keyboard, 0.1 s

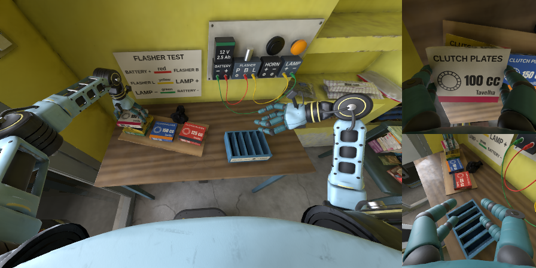R 226 386 318, -69 64 34, 47 3 88, 41, tips 19 -29 131, 19 29 131, -19 29 131, -19 -29 131. L -351 525 456, 0 100 1, 99 0 -11, 112, tips 19 66 129, 19 -69 128, -19 -69 129, -19 66 129. Base. Head -4 56. Camera 619, 0 83 55, 100 0 0

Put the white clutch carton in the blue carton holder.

R> a6 r2 w1 k1 e1 j1 L> d11 r11 s2 i2 e3 x8
